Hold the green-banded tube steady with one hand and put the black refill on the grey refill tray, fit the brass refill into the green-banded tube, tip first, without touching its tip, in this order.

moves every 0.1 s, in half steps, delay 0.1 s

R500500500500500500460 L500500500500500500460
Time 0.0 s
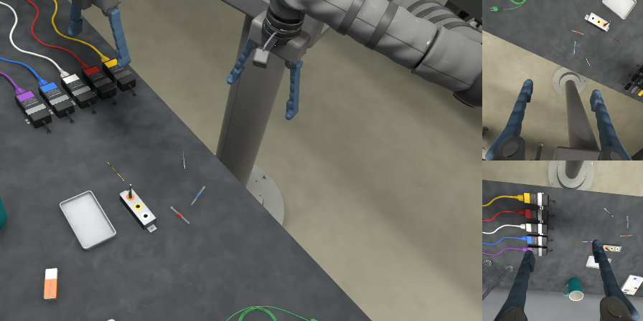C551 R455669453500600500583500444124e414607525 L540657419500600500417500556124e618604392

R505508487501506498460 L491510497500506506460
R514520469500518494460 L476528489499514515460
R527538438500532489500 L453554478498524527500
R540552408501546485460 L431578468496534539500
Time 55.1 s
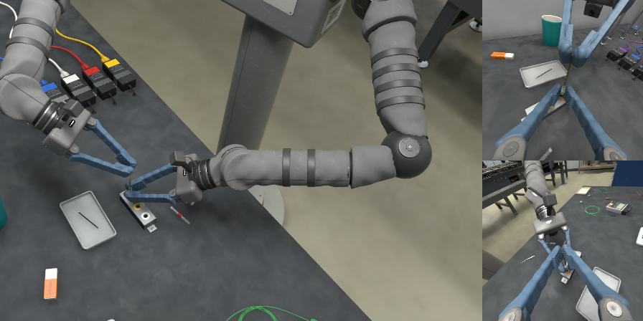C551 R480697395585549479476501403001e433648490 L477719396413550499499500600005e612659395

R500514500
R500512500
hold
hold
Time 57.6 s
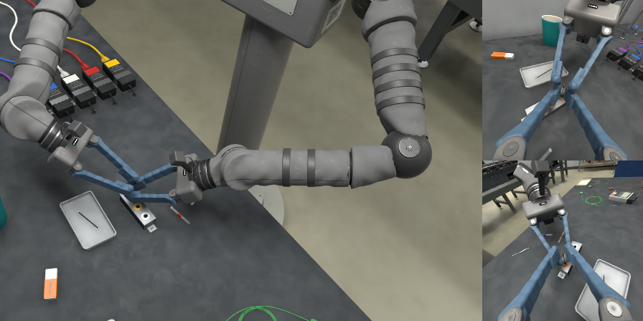C551 R480710395585549479476501403014e438655488 L477719396413550499499500600005e612659395

hold
hold
hold
R486492503500500500510 L515494501
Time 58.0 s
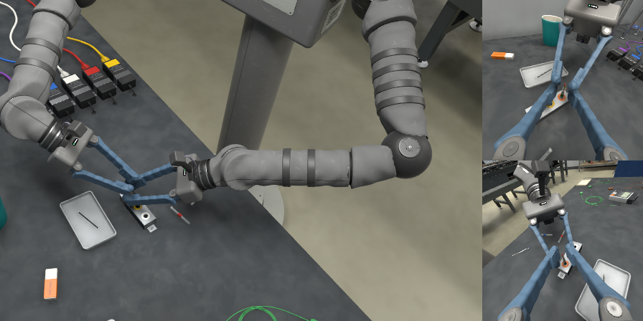C551 R480710395585549479476501403014e438655488 L477719395413550499499500600024e612659395

R462476509 L538484501
R434456516 L566472501
R413442521 L590464499
R408438524 L596462501
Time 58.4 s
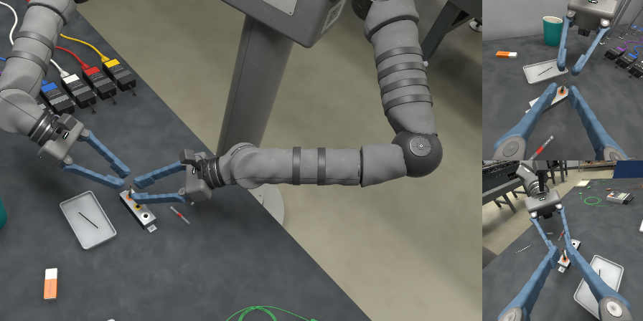C551 R472705397584549479476501403014e435651489 L485715396413550499498500600024e621656395

R413442523 L591464502
R434454518 L570472502
R460470511 L542482501
L519492501
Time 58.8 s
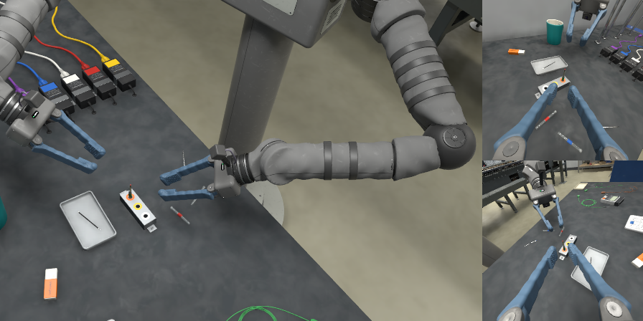C551 R460697400584549479475500403024e432646491 L498710396413550498498500600024e633650397

hold
hold
hold
hold
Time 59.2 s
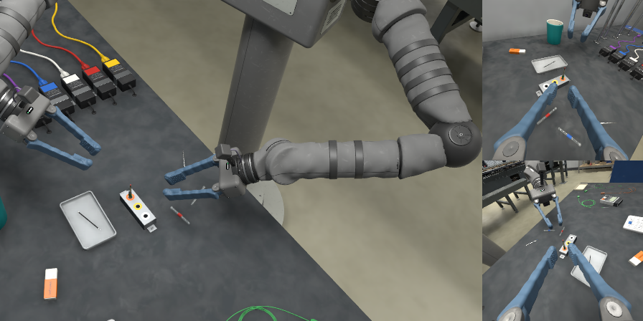C551 R459697400585549479476501403024e432646490 L498710396413550499499500600024e633649397

hold
hold
hold
hold
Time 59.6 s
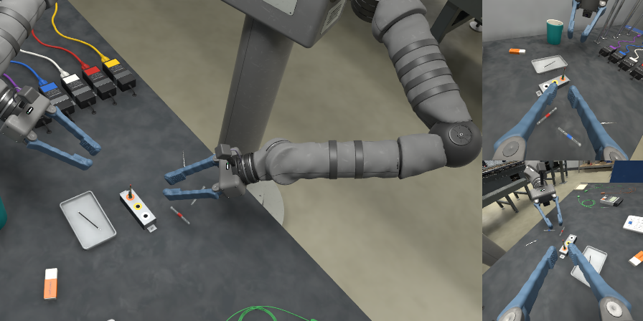C551 R459697400585549479476501403024e432646490 L498710396413550499499500600024e633649397

hold
hold
hold
hold
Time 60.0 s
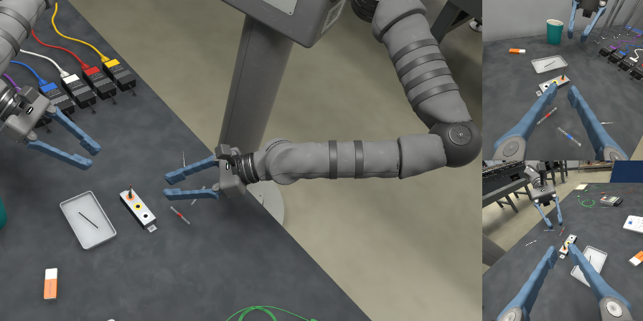C551 R460697400585549479476501403024e432646490 L498710396413550499499500600024e633649397

done
